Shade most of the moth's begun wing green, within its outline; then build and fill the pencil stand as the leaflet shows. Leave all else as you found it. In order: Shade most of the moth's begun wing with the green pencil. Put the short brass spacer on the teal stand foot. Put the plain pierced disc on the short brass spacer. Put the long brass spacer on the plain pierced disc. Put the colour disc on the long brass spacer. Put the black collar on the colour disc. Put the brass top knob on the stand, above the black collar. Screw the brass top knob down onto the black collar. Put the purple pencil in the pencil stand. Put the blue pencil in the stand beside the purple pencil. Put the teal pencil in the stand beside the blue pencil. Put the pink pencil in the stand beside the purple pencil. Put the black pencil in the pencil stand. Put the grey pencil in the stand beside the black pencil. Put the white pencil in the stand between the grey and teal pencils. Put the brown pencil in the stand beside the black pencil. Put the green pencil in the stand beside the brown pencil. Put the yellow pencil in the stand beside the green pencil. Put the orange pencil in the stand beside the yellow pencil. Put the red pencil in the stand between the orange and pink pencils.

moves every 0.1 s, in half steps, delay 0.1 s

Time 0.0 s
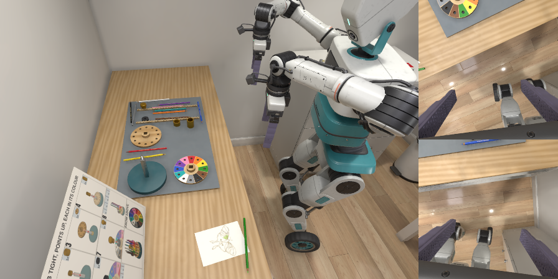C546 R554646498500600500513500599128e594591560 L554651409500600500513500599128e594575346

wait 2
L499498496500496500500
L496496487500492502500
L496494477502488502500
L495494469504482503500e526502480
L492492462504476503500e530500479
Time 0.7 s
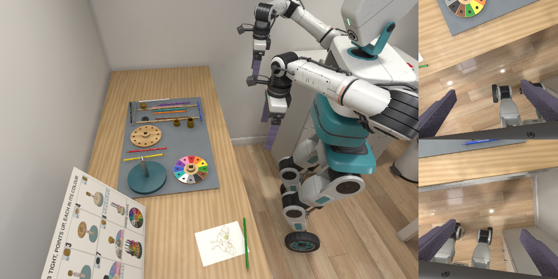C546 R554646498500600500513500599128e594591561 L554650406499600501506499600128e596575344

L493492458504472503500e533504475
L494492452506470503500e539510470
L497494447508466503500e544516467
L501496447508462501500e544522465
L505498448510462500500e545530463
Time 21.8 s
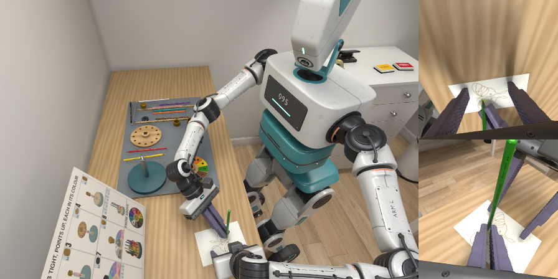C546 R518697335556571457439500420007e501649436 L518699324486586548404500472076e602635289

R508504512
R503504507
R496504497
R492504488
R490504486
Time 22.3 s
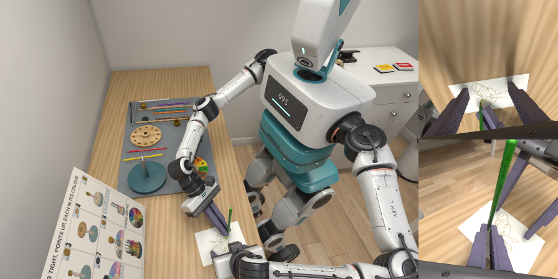C546 R519697337556571457439500420007e500650439 L518699324486586548404500472076e602635289

R490504488
R491504492
hold
R501504504
R508504513
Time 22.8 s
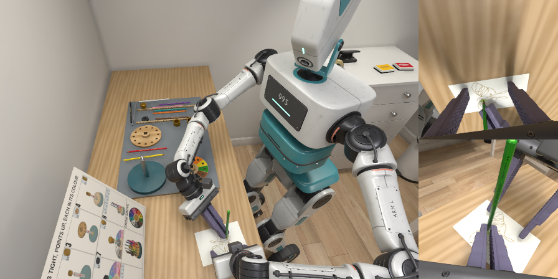C546 R518697335556571457439500420007e501649436 L518699324486586548404500472076e602635289

R512504516
R510504514
R507504509
hold
R493504493
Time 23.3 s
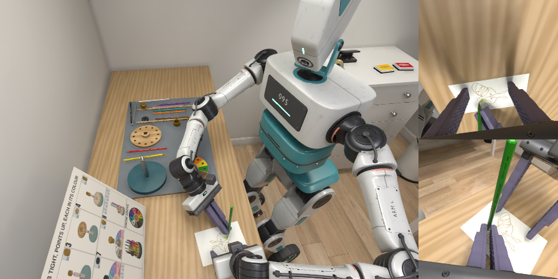C546 R520697338556571457439499421007e499651441 L518699324486586548404500472076e602635289

R485504483
R485504481
R488504484
R491504490
hold
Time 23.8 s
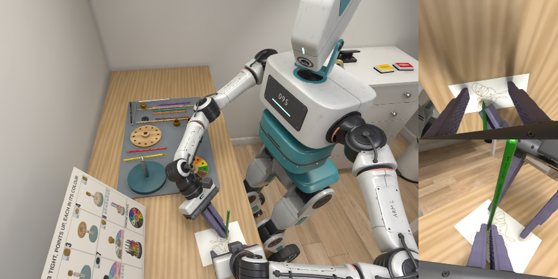C546 R518697336556571457440500420007e501649436 L518699324486586548404500472076e602635289

R501504506
R509504518
R515504521
R513504516
R509504510
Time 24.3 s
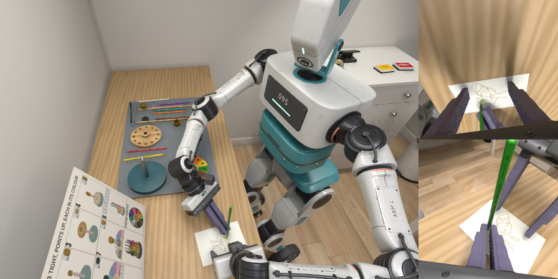C546 R519697338555571456439499421007e499650440 L518699324486586548404500472076e602635289

R502504502
R491504490
R485504481
R481504479
R485504481
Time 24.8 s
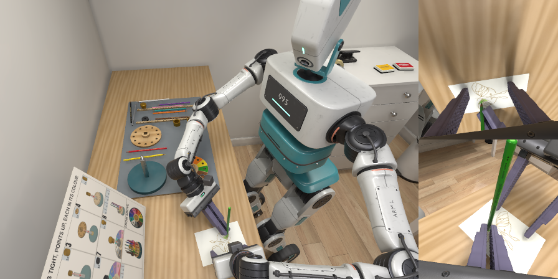C546 R518697337557570458440501420007e500650439 L518699324486586548404500472076e602635289

R488504486
R493504495
R505504509
R513504520
R516504523
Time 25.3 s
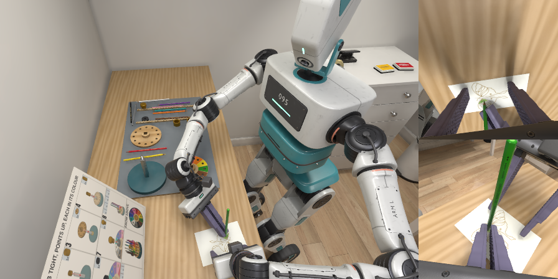C546 R518697337556571457439499421007e500649437 L518699324486586548404500472076e602635289

R515504519
R509504510
R502504502
R489504490
R481504479
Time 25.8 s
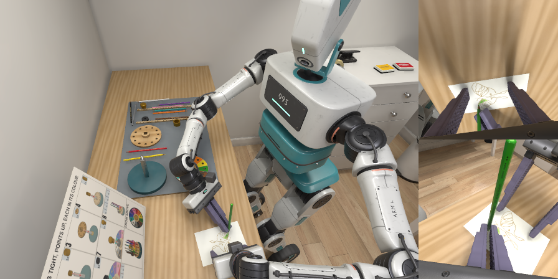C546 R520697340556571457439500420007e498651443 L518699324486586548404500472076e602635289

R478504474
R484504477
R488504486
R495504495
R506504511
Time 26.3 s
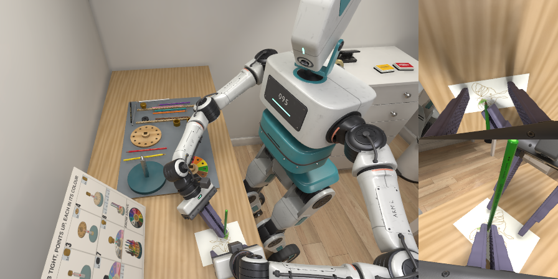C546 R516697336556571457440500420007e501648436 L518699324486586548404500472076e602635289

R516504523
R518504525
R515504521
R510504512
R504504503
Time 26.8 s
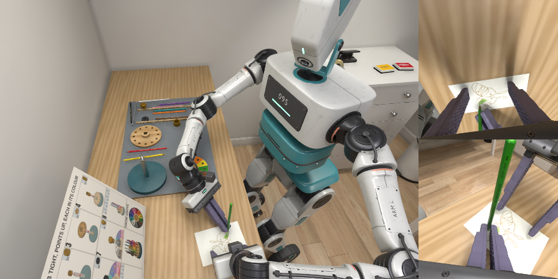C546 R520697341556571456439499421007e498651443 L518699324486586548404500472076e602635289

R492504488
R482504477
R476504472
R480504476
R488504484
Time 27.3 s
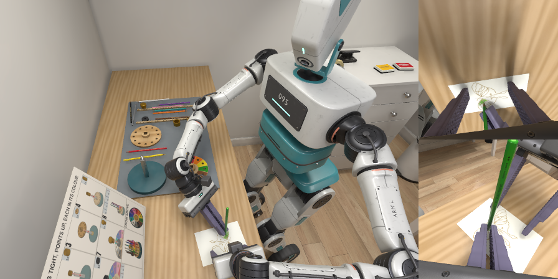C546 R517697337557570458440501420007e500649438 L518699324486586548404500472076e602635289

hold
R498504498
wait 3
R498504500
R506504511
R518504525
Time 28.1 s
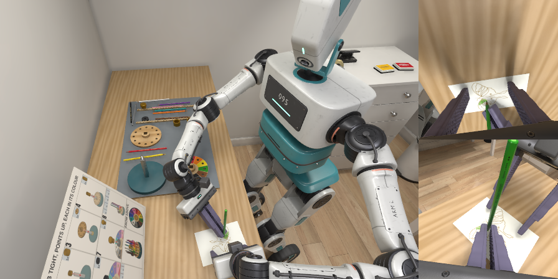C546 R516697336556571457439500420007e500648436 L518699324486586548404500472076e602635289

R521504530
R518504523
R510504512
R501504504
R490504488
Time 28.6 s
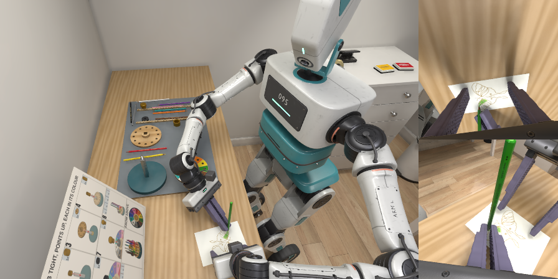C546 R520697341556571456439499421007e497651444 L518699324486586548404500472076e602635289

R478504474
R475504469
R480504474
R487504484
R495504495
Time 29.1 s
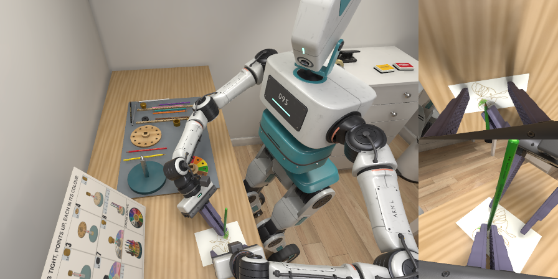C546 R516697337557571458440500420007e500648437 L518699324486586548404500472076e602635289

R508504512
R520504528
R521504530
R518504523
R512504514
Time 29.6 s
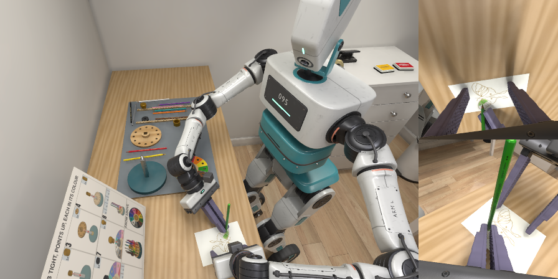C546 R518697341555571456439499421007e498651443 L518699324486586548404500472076e602635289

R503504505
R490504488
R476504472
R473504467
R478504472
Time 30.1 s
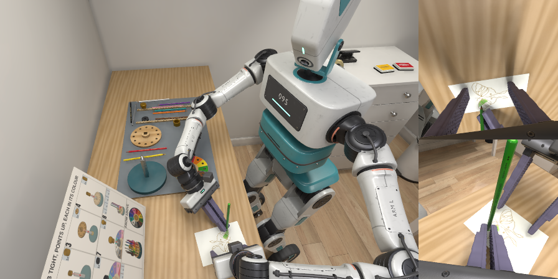C546 R518697341556571457440500420007e498650441 L518699324486586548404500472076e602635289

R485504483
R495504495
R510504514
R522504528
R523504532
